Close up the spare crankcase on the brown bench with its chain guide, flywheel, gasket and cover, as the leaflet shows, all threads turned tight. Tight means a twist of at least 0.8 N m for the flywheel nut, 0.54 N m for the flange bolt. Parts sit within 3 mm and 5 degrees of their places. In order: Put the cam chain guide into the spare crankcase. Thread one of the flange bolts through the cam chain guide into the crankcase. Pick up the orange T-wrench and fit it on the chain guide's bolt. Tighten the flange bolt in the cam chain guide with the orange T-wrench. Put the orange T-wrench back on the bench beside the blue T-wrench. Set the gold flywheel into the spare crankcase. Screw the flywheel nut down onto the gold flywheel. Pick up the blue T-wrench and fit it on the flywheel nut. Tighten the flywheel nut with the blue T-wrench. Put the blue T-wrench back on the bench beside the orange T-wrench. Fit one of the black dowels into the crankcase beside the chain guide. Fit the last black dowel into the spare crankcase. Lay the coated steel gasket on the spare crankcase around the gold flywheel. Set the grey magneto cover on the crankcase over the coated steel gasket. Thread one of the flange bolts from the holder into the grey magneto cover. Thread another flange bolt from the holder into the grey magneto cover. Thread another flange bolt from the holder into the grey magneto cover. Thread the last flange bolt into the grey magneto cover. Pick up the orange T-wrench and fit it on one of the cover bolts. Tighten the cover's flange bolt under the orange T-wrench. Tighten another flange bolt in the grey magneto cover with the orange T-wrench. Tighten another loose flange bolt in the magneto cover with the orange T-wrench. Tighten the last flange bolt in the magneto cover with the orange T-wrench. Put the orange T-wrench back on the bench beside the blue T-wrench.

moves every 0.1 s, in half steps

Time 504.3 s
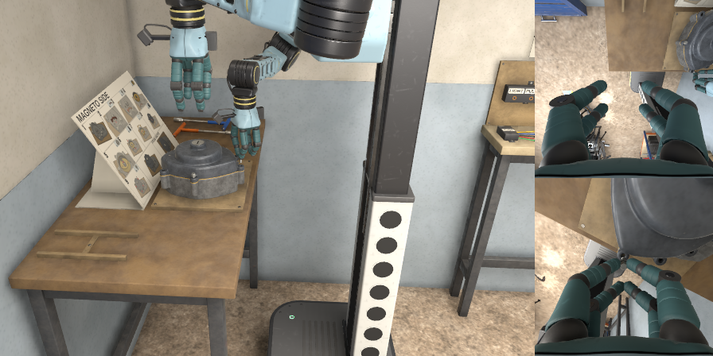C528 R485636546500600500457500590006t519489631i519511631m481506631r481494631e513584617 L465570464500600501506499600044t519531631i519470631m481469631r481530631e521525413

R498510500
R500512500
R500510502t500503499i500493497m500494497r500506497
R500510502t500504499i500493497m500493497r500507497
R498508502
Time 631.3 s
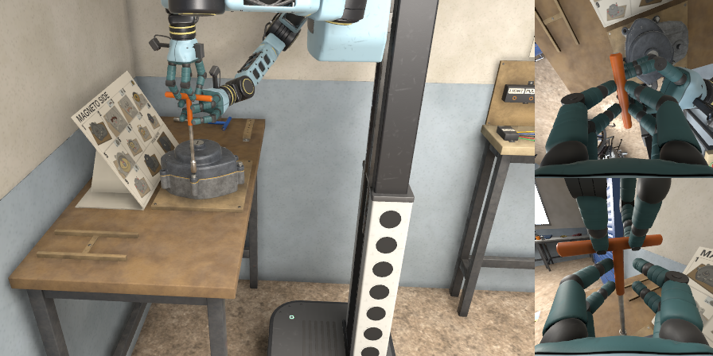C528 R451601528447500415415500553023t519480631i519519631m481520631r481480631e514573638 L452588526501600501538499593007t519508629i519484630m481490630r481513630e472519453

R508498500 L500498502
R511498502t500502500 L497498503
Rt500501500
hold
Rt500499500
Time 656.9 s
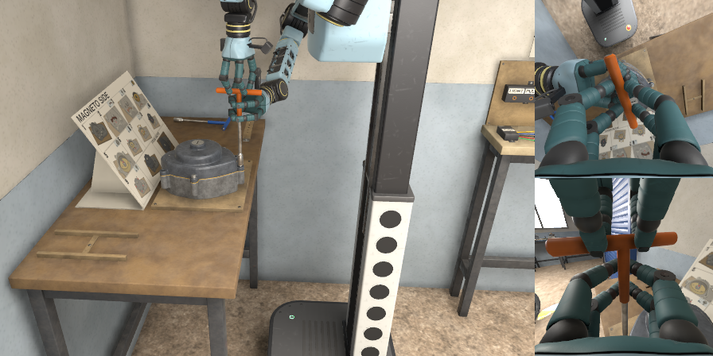C528 R480605540454497411411500546000t519492630i519505630m481507630r481494630e526566651 L482591544500600499455499411009t519507631i519482630m481493631r481518630e471500478

Rt500500501i500502501m500502501r500498501 L503500497500524500500
Rm500501501 L503500495500570500500i500521491m500521487
Rt500501501i500501501 L501500496500610500500
Rt500498500i500501500m500502500r500498500 L501500496500634500500
Rt500505497i500491495m500493496r500508495 L499500496500640500500
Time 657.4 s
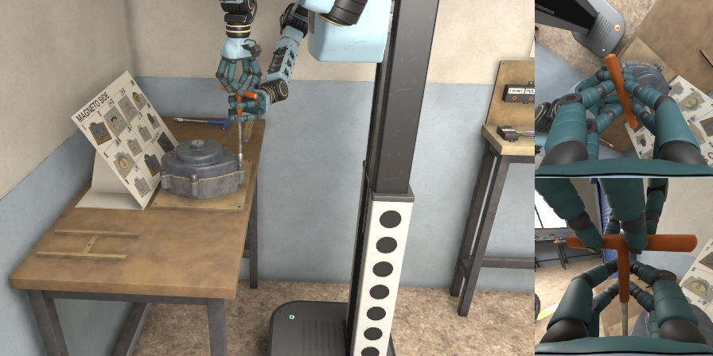C528 R480605540454497411411500546000t519491631i519507631m481509631r481492631e526566651 L482591543499600499411499453009t519507630i519482630m481493630r481518630e470502476

Rt500511494i500482490m500483491r500518490 L501500496500642500500e496512491
Rt500515492i500478486m500478487r500522487 L501500496500642500500
Rt500508496i500488493m500488494r500512494 L502500498500642500500
Rt500501500i500498499m500499499r500501499 L502500498500642500500
Rt500499500i500499500m500501500r500500499 L502500498500642500500
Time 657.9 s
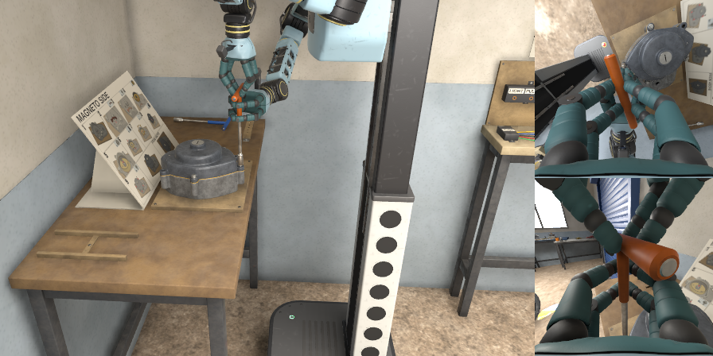C528 R480605540454497411411500546000t519493630i519505630m481507630r481494629e526566651 L482591543500600500415500553009t519507630i519482630m481493630r481518630e469505474

Ri500499500r500501500 L502500498502644500500
L503500497502644500500e498510492
Ri500498499m500498499 L503500497502644500500
Rt500503499i500494497m500494498r500505498 L502500500500642500500
Rt500509496i500486492m500486493r500514493 L502500500500642500500
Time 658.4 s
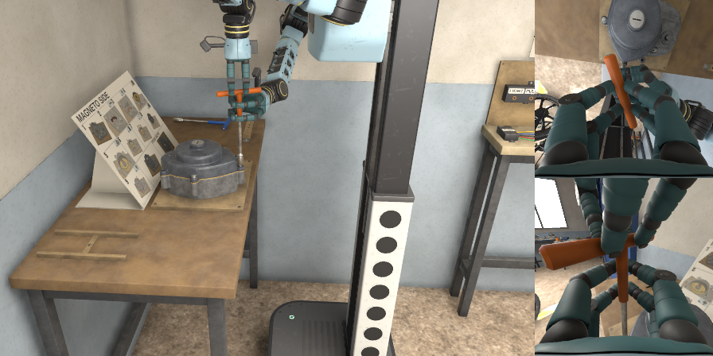C528 R480605540454497411411500546000t519492630i519505630m481507630r481494630e526566651 L482591543500600501504499600009t519507630i519482630m481493630r481518630e468508473

Rt500510495i500485492m500485492r500515492 L502500500500642500500
Rt500503499i500496498m500496498r500505498 L503500497502642500500
Rt500499501i500501500m500500499r500500499 L503500497502642500500e499508496
Rt500505498i500492496m500492496r500508496 L503500497500642500500
Rt500512494i500482490m500482490r500517490 L502500498500642500500
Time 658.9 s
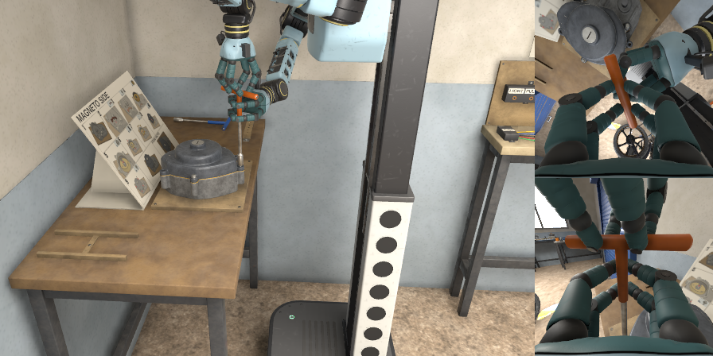C528 R480605540454497411411500546000t519493630i519504629m481507629r481495629e526566651 L482591543501600500588499547009t519507630i519482630m481493630r481518630e468510472

Rt500514493i500479488m500479489r500520488 L502500498500644500500
L502500498500644500500
Rr500520489 L502500498500642500500e498508502
L502500498500642500500
Rt500513494m500480489r500521489 L502500498498642500500
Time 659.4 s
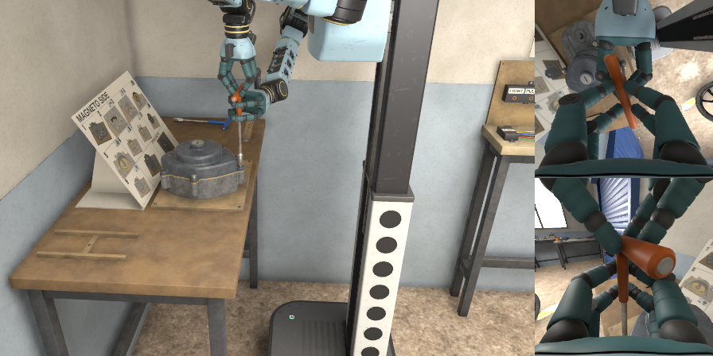C528 R480605540454497411411501546000t519494629i519503629m481506629r481495629e526566651 L482591543500600500585500447009t519507630i519482630m481493630r481518630e468512472

Ri500480489 L502500498498642500500
Rt500513494r500521488 L502500498498642500500
Rm500479489 L502500498500644500500e500502500
Ri500479488 L502500498500618500500
L502500498500574500500
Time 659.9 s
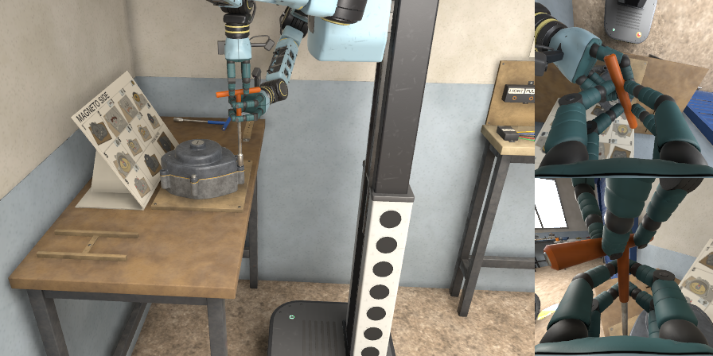C528 R480605540454497411411501546000t519495629i519504630m481506630r481495630e526566651 L482591543500600500504500400009t519507630i519482630m481493630r481518630e467513472

Lt500493497i500511496m500511495r500490497
Rm500479488 L502498498t500501500i500501500m500501500r500500501
Lt500502500i500498500m500498500r500502500
Lt500504500i500496500m500496500r500504500
Lt500511500i500493500m500490500r500507500
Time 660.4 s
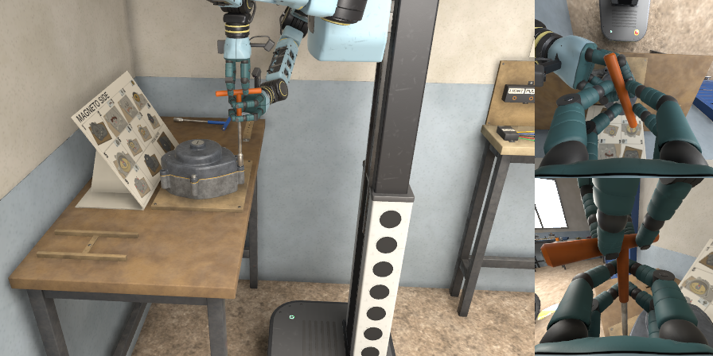C528 R480605540454497411411501546000t519494630i519504630m481506630r481495630e526566651 L482591543500600499496499400016t519510631i519479630m481490631r481521631e467513472

Lt500511500i500493500m500489500r500507500
Lt500507500i500496500m500492500r500502500
Li500501500r500497500
L504498499i500506500r500494500
L504496499i500507500
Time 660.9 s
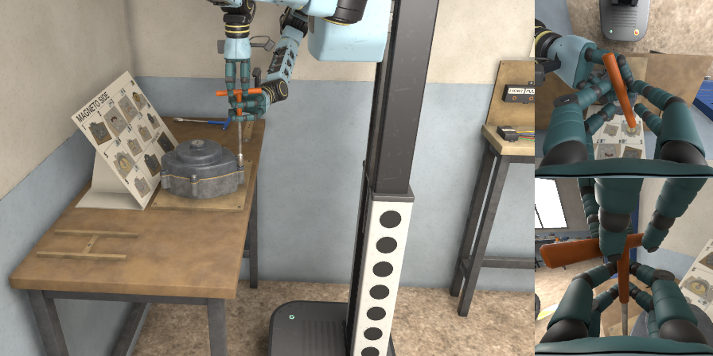C528 R480605540454497411411500546000t519494630i519504630m481506630r481495630e526566651 L482591543500600499496499400026t519519631i519477631m481481631r481522631e467513472

L504484499
L502466498
L502460498500476500500
L502468498500436500500
L503484497500396500500
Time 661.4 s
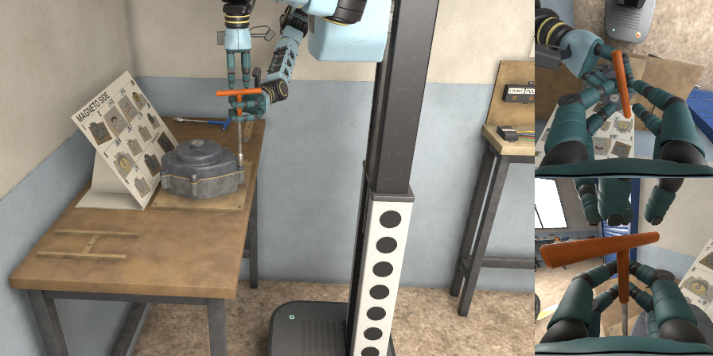C528 R480605540454497411411500546000t519494630i519504630m481506630r481495630e526566651 L482585543500600499517499401022t519519631i519481631m481480631r481520631e468511471

L502494498500376500500e505482503
L502498500500368500500
L502500500500368500500
L502500498500366500500
Rt500507497i500487493m500487494r500513494 L502500498500366500500
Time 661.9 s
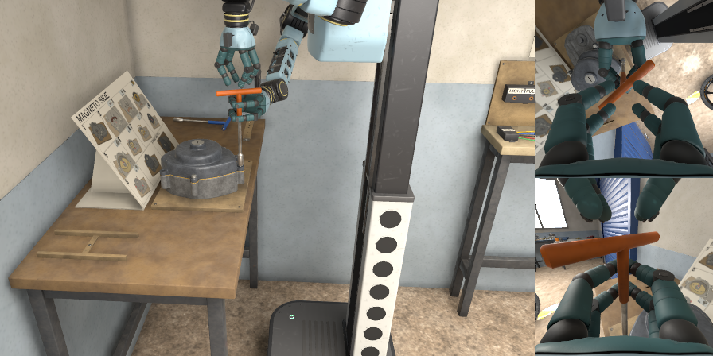C528 R480605540454497411411500546000t519494630i519504630m481506630r481495630e526566651 L482585543501600499590499457022t519519631i519481631m481480631r481520631e469508471

Rt500501500i500497498m500498499r500503499 L503498497500366500500
Rt500499500i500498499m500499499r500502499 L503498497500366500500e504482501
Ri500498499m500499499r500502499 L503498497500366500500
L502500498500366500500
L502500500500366502500
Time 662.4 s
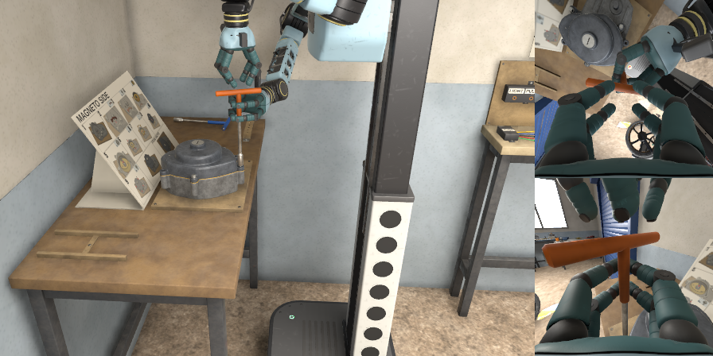C528 R480605540454497411411500546000t519492630i519505631m481508630r481494630e526566651 L482584543501600500586499552022t519519631i519481631m481480631r481520631e470505472

L502500498500368502500e507480505
Rt500502499i500497498 L503500497500368500500
L503498497500366500500
L504498499500390500500
Rm500497499 L502498500500432500500
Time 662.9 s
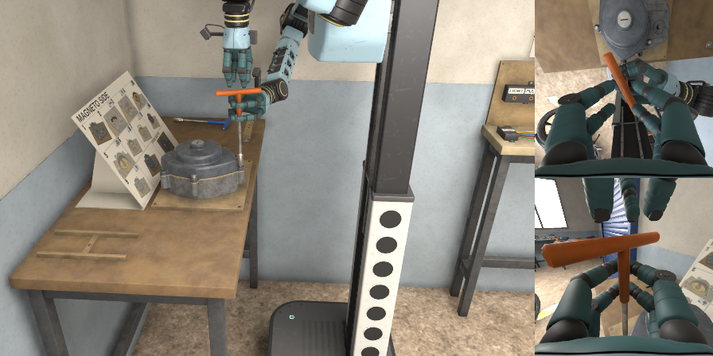C528 R480605540454497411411500546000t519492630i519505630m481508630r481494630e526566651 L482584543500600501512499599022t519519631i519481631m481480631r481520631e471501473

Ri500497499 L502500498500470500500
L502500498
hold
hold
L500508500500466500500
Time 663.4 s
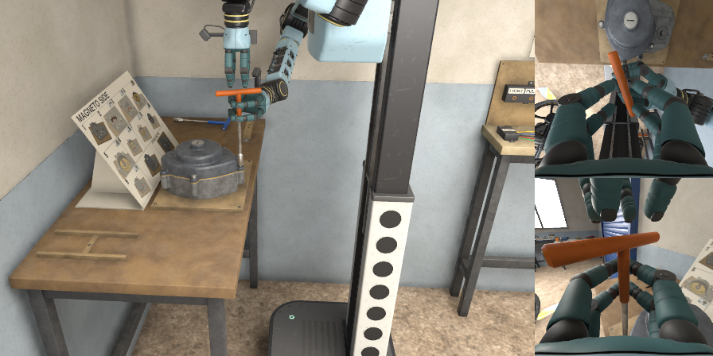C528 R480605540454497411411500546000t519492630i519505630m481507630r481494630e526566651 L482585543501600501503499600022t519519631i519481631m481480631r481520631e471500473

L498518500500436500500e501494512
L498526500500438500500
L500528498500464502500
L502524500
L503518497t500496500i500504500m500504500r500496500
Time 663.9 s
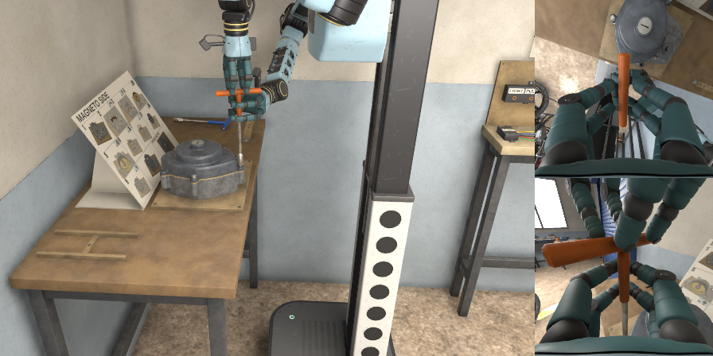C528 R480605540454497411411500546000t519492630i519505630m481507630r481494630e526566651 L481590543500600501473499596022t519519631i519481631m481480631r481520631e471500475

Rr500503499 L503510497
L503504497500500500500t500496500m500504500r500496500
L502502498t500496500i500504500m500504500r500496500
Lt500501500m500504500r500496500
Rm500496499 Li500504500m500504500r500496500
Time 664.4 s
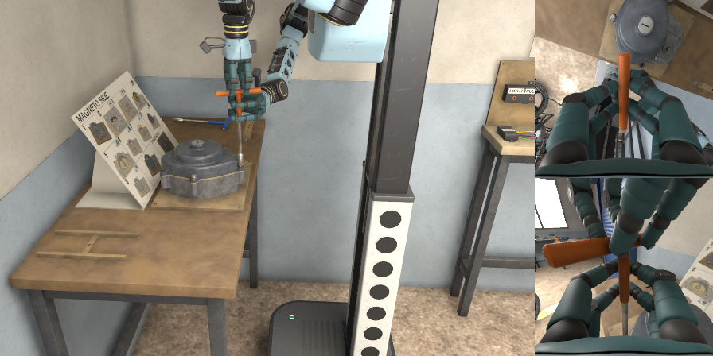C528 R480605540454497411411500546000t519492630i519505630m481508630r481494631e526566651 L481591543500600501473499596013t519515631i519486631m481486631r481514631e470501476

Rt500502500 Li500504500m500499500r500496500
Ri500496499 Lt499500500i500499500m500501500r500499500
Lt500493498i500508497m500509496r500490496
Rt500502499r500504498 Lt500487495i500516492m500519491r500482491
L502500498500508500500t500485494i500522489m500524488r500477488
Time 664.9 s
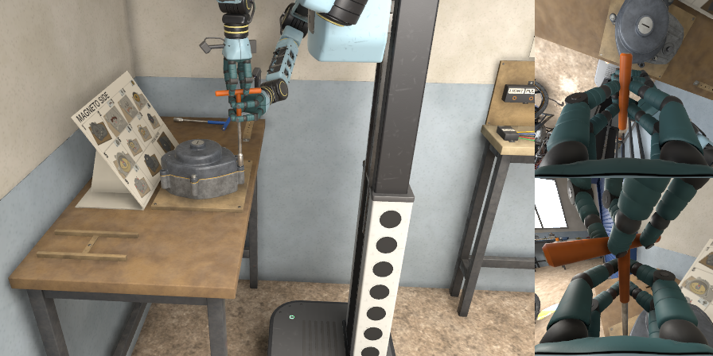C528 R480605540454497411411500546000t519492631i519505631m481507631r481494631e526566651 L481591543500600501473499596008t519513630i519489630m481487630r481512630e470501476

L503498497500548500500
L503498497500594500500
L503498497500628500500
L503500497500642500500e494516493
L503500497500646500500
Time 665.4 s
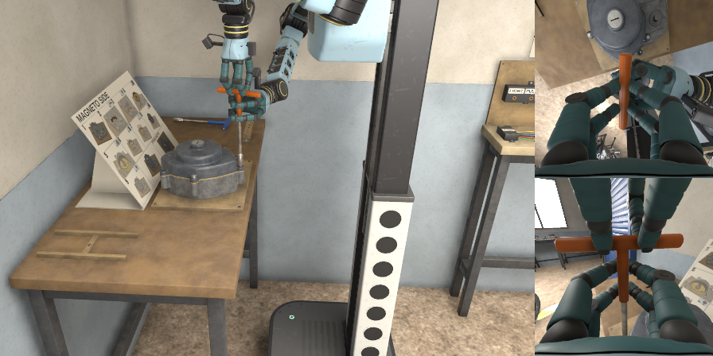C528 R480605540454497411411500546000t519492630i519505631m481507631r481494630e526566651 L481591543500600500545500589008t519513630i519489630m481488630r481512630e470504474

L503500497500648500500
L503500497500648500500
L503498497500648498500
Rr500503498 L503500497500646498500e497512497
Rm500497498 L503500497500646500500
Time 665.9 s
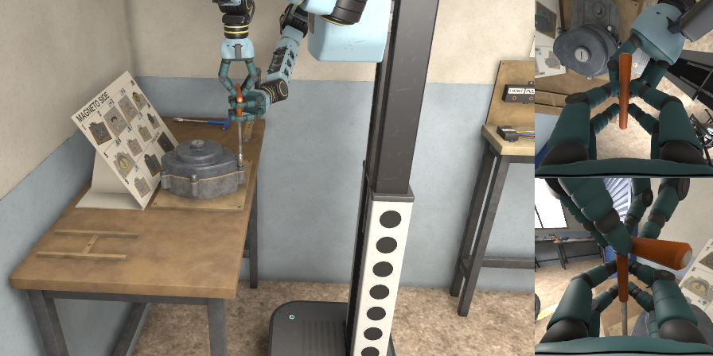C528 R480605540454497411411501546000t519492630i519505631m481507631r481494630e526566651 L481591543501600500600499502008t519513630i519489630m481488630r481512630e469507473

Rt500507497i500488494m500489495r500511495 L503500497500648500500
Rt500513493i500480488m500481489r500520489 L503500497500648500500
Rt500515492i500478486m500479487r500522487 L502500498500648500500e498508498
Rt500514493i500479487m500479488 L502500498500646500500
L502500498498648500500
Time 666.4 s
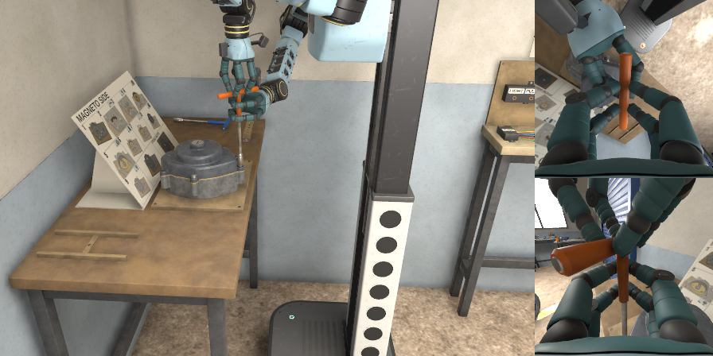C528 R480605540454497411411501546000t519494629i519503630m481506630r481495630e526566651 L482591543500600500549499413008t519513630i519489630m481488630r481512630e468509473

L502500498498640500500
L502498498500600500500
Lt500491496i500516492m500517492r500483492
L502498498500518500500t500497499i500506498m500506498r500494498
Lt500501500i500499500m500499500r500501500
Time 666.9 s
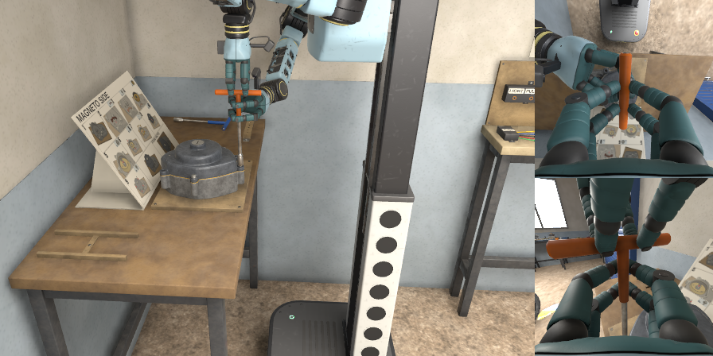C528 R480605540454497411411501546000t519494629i519504630m481506630r481495630e526566651 L482591543500600499496499400009t519513630i519488630m481487630r481513631e468511472

Lt500503500i500497500m500497500r500503500
Lt500505500i500495500m500495500r500505500
Lt500515501i500484500m500485500r500516500
L502500498t500512501r500514500
Li500489500m500490500r500510500
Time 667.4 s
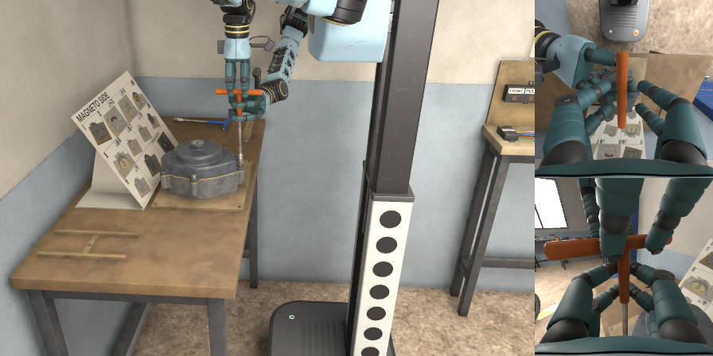C528 R480605540454497411411500546000t519494629i519504630m481506630r481495630e526566651 L482591543500600499496499400037t519527631i519474631m481474631r481526631e468511473

Li500496500
Lt500501500
hold
L502498498
L502492498
Rt500510495i500482490m500483491r500517490 L502474498
Rt500504499i500492496m500493497r500508497 L504458499500492500500
